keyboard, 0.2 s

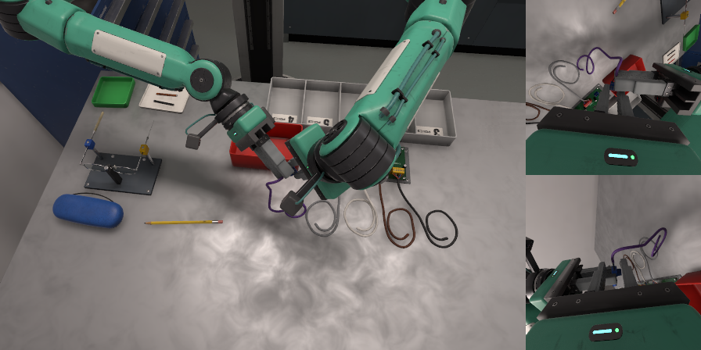R 15 571 319, 61 49 -62, -30 87 40, 28. L 42 567 323, -30 87 40, -53 -50 68, 14. Camera 744, -3 88 48, 100 4 0

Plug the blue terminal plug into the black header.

R> a14 r10 w12 L> d2 f1 w2 q1 x14
